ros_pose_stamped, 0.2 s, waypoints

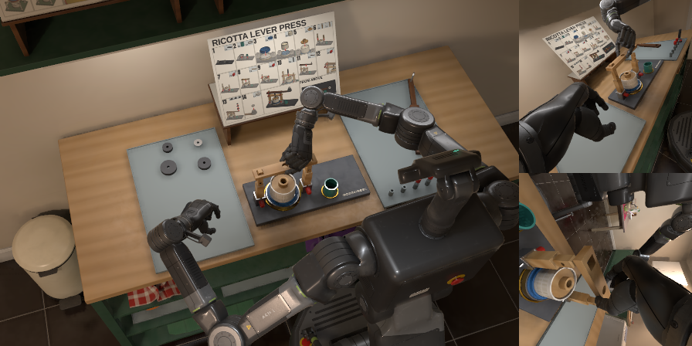R 432 171 207, 1 65 -76, -100 2 0, 17, tips 16 24 124, 15 67 126, 7 45 63, -10 43 56, -22 42 51. L 326 434 203, -2 -38 -93, -77 60 -23, 16, tips 15 -25 124, 15 -68 126, 6 -43 74, -10 -40 66, -22 -39 59. Base. Camera -404 583 1708, 48 -19 -86, -35 -94 1
right_pose: {position: {x: 0.4325, y: 0.1710, z: 0.2072}, orientation: {x: -0.659, y: 0.669, z: 0.241, w: 0.246}}
right_gripper: {position: 0.0168}
right_thumb: {thumb_x: 0.0157, thumb_y: 0.0239, thumb_z: 0.1242}
right_index: {index_x: 0.0154, index_y: 0.0666, index_z: 0.1257}
right_middle: {middle_x: 0.0069, middle_y: 0.0446, middle_z: 0.0628}
right_ring: {ring_x: -0.0098, ring_y: 0.0429, ring_z: 0.0560}
right_little: {little_x: -0.0218, little_y: 0.0417, little_z: 0.0508}
left_pose: {position: {x: 0.3258, y: 0.4342, z: 0.2027}, orientation: {x: 0.416, y: -0.889, z: 0.169, w: 0.090}}
left_gripper: {position: 0.0157}
left_thumb: {thumb_x: 0.0154, thumb_y: -0.0252, thumb_z: 0.1244}
left_index: {index_x: 0.0151, index_y: -0.0685, index_z: 0.1255}
left_middle: {middle_x: 0.0063, middle_y: -0.0433, middle_z: 0.0743}
left_ring: {ring_x: -0.0098, ring_y: -0.0404, ring_z: 0.0658}
left_little: {little_x: -0.0217, little_y: -0.0394, little_z: 0.0594}
base: {forward: 0.0000, left: 0.0000, turn_left: 0.000}

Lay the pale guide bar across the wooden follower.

right_pose: {position: {x: 0.4331, y: 0.1707, z: 0.2021}, orientation: {x: -0.659, y: 0.669, z: 0.240, w: 0.246}}
right_gripper: {position: 0.0019}
right_thumb: {thumb_x: 0.0168, thumb_y: 0.0382, thumb_z: 0.1213}
right_index: {index_x: 0.0173, index_y: 0.0518, index_z: 0.1217}
right_middle: {middle_x: 0.0069, middle_y: 0.0444, middle_z: 0.0630}
right_ring: {ring_x: -0.0107, ring_y: 0.0426, ring_z: 0.0556}
right_little: {little_x: -0.0211, little_y: 0.0409, little_z: 0.0515}
left_pose: {position: {x: 0.3258, y: 0.4340, z: 0.2028}, orientation: {x: 0.416, y: -0.889, z: 0.169, w: 0.089}}
left_gripper: {position: 0.0155}
left_thumb: {thumb_x: 0.0156, thumb_y: -0.0251, thumb_z: 0.1244}
left_index: {index_x: 0.0149, index_y: -0.0679, index_z: 0.1255}
left_middle: {middle_x: 0.0062, middle_y: -0.0434, middle_z: 0.0746}
left_ring: {ring_x: -0.0099, ring_y: -0.0405, ring_z: 0.0658}
left_little: {little_x: -0.0215, little_y: -0.0394, little_z: 0.0595}
base: {forward: 0.0000, left: 0.0001, turn_left: 0.000}
